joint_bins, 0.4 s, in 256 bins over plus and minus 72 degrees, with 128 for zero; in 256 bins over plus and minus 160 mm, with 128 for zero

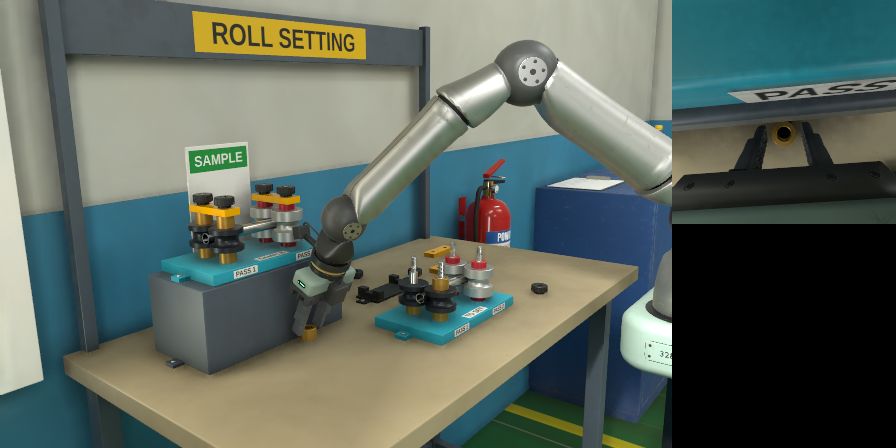R joints 51 46 1 88 -33 31 67, 418 -542 878, 0 -42 -91, -100 0 0, 41. Torso joints 519. Base. Camera 1135 193 1272, -72 -66 -20, -67 74 -3

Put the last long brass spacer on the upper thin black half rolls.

127 129 127 129 127 126 129 95 128 128 128 128
